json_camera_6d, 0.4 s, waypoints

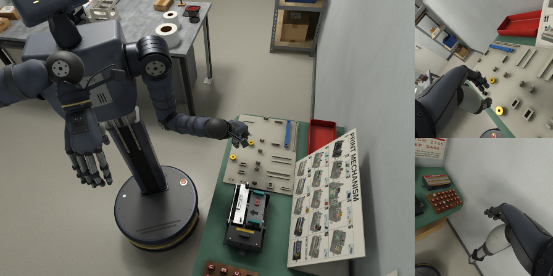R -242 52 674, 8 61 79, 22 76 -61, 96, tips 15 -12 123, 21 106 124, 4 106 125, -13 107 122, -28 104 102. L 131 18 1132, 12 58 81, -63 68 -39, 22, tips 15 -29 124, 24 -65 126, 7 -65 126, -10 -40 66, -21 -39 60. Base. Camera 1020, -8 -61 -79
{"right": {"position": [-0.242, 0.052, 0.674], "rotation": [0.973, -0.216, 0.075, 0.216, 0.759, -0.614], "gripper": 0.096, "thumb": [0.015, -0.012, 0.123], "index": [0.021, 0.106, 0.124], "middle": [0.004, 0.106, 0.125], "ring": [-0.013, 0.107, 0.122], "little": [-0.028, 0.104, 0.102]}, "left": {"position": [0.131, 0.018, 1.132], "rotation": [0.771, 0.458, -0.443, -0.626, 0.675, -0.391], "gripper": 0.022, "thumb": [0.015, -0.029, 0.124], "index": [0.024, -0.065, 0.126], "middle": [0.007, -0.065, 0.126], "ring": [-0.010, -0.040, 0.066], "little": [-0.021, -0.039, 0.060]}, "base": [0.000, 0.000, 0.000]}

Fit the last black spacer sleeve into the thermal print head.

{"right": {"position": [-0.241, 0.053, 0.674], "rotation": [0.973, -0.217, 0.075, 0.216, 0.760, -0.614], "gripper": 0.096, "thumb": [0.015, -0.012, 0.123], "index": [0.021, 0.106, 0.124], "middle": [0.004, 0.106, 0.125], "ring": [-0.013, 0.107, 0.122], "little": [-0.028, 0.104, 0.102]}, "left": {"position": [0.130, 0.001, 1.218], "rotation": [0.959, 0.168, -0.228, -0.265, 0.815, -0.515], "gripper": 0.022, "thumb": [0.015, -0.028, 0.124], "index": [0.024, -0.065, 0.125], "middle": [0.007, -0.066, 0.126], "ring": [-0.010, -0.040, 0.066], "little": [-0.021, -0.039, 0.060]}, "base": [0.000, 0.000, 0.000]}
